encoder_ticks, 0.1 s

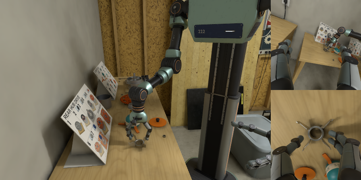R joints 17 -5 64 -2 -77 62, 519 -186 52, 7 4 -100, 50 -87 0, 67, tips 0 -42 145, 12 42 147, -12 41 147. L joints -8 28 73 127 -64 -1, 473 256 212, 58 -81 -7, -74 -56 38, 126, tips 0 75 145, 12 -74 147, -12 -74 147. Torso joints 930. Base. Camera 1047 333 598, -66 -66 -36, -69 72 -5
2244,1992,2778,2021,1171,2751,67,0,-42,145,12,42,147,-12,41,147,1956,2367,2881,3498,1325,2036,126,0,75,145,12,-74,147,-12,-74,147,930,0,0,2048

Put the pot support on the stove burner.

2257,1997,2711,2027,1225,2745,58,0,-37,145,12,37,147,-12,37,147,1956,2367,2881,3498,1325,2035,126,0,75,145,12,-74,147,-12,-74,147,930,0,0,2048
